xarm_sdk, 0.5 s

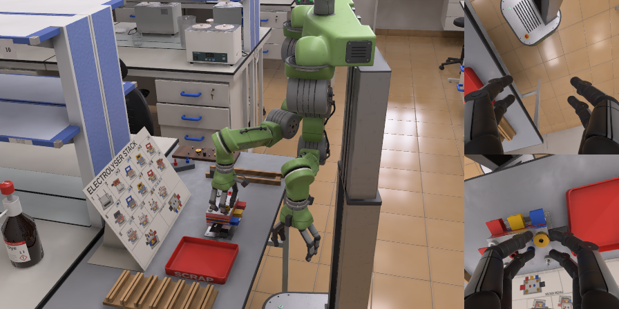R 347 125 120, 6 -3 -100, 39 92 0, 26, tips 18 -21 147, 18 21 147, -18 20 146, -18 -20 147. L 113 348 131, 0 0 -100, -83 56 0, 93, tips 18 54 147, 18 -54 147, -18 -55 146, -18 55 147. Base. Camera 180 1517 1076, 8 -88 -48, -100 -8 -4
right.set_servo_cartesian([346.7, 125.4, 119.7, -180.0, 4.1, 156.8])
right.set_gripper_position(179)
right.move_thumb(18.1, -21.0, 147.0)
right.move_index(18.4, 21.5, 147.0)
right.move_middle(-18.4, 20.2, 146.4)
right.move_ring(-18.4, -20.1, 146.6)
left.set_servo_cartesian([113.1, 347.8, 130.8, 180.0, -0.1, -123.9])
left.set_gripper_position(624)
left.move_thumb(18.4, 54.2, 146.6)
left.move_index(18.4, -54.4, 146.7)
left.move_middle(-18.4, -54.6, 146.5)
left.move_ring(-18.4, 54.8, 146.5)
base.move(0.0, 0.0, 0.0)

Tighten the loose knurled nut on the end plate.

right.set_servo_cartesian([344.8, 136.1, 120.3, -180.0, 4.0, 225.4])
right.set_gripper_position(180)
right.move_index(18.4, 21.3, 146.9)
right.move_middle(-18.4, 20.1, 146.4)
right.move_ring(-18.4, -20.7, 146.6)
left.set_servo_cartesian([113.2, 347.8, 130.8, 179.9, 0.0, -123.9])
left.set_gripper_position(626)
left.move_thumb(18.4, 54.1, 146.6)
left.move_index(18.4, -54.9, 146.6)
left.move_middle(-18.4, -55.1, 146.4)
left.move_ring(-18.4, 55.5, 146.4)
